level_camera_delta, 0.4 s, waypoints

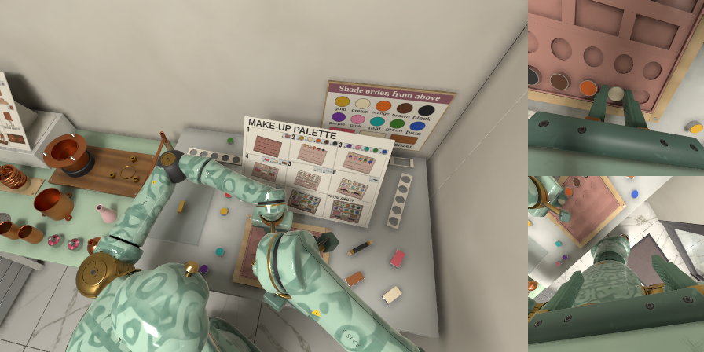R 12 609 110, 0 100 0, 78 0 -62, 110. L -17 907 344, 0 100 -1, -98 0 20, 24. Base. Camera 935, -4 86 52, 100 5 0

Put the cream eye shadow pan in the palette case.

R500500500 L500500500500500500515 B500500500
